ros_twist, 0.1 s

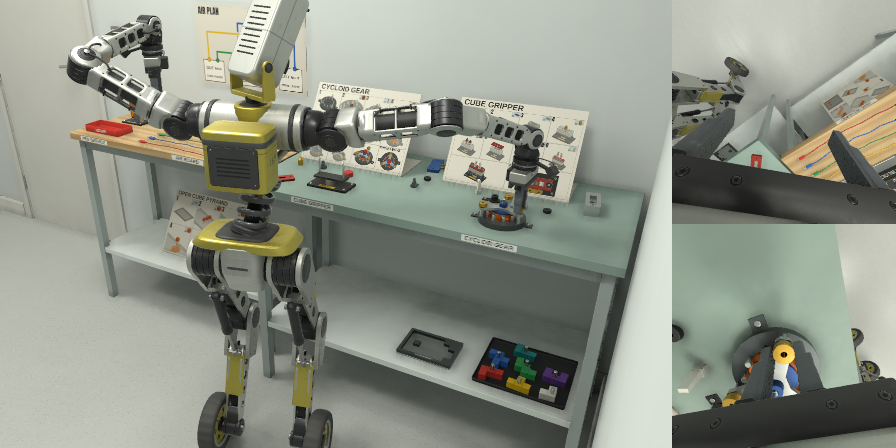R 201 -733 69, 0 0 -100, -94 35 0, 24. L 285 425 317, 0 0 -100, 91 41 0, 110. Base. Camera -1472 -601 778, 88 22 -43, 24 -97 0

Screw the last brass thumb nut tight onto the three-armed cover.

right_twist: {linear: {x: 0.000, y: 0.000, z: 0.000}, angular: {x: 0.02, y: -0.01, z: -2.12}}
right_gripper: {position: 0.000}
left_twist: {linear: {x: 0.000, y: 0.000, z: 0.000}, angular: {x: 0.00, y: 0.00, z: 0.00}}
left_gripper: {position: 0.110}
cmd_vel: {linear: {x: 0.000, y: 0.000}, angular: {z: 0.00}}
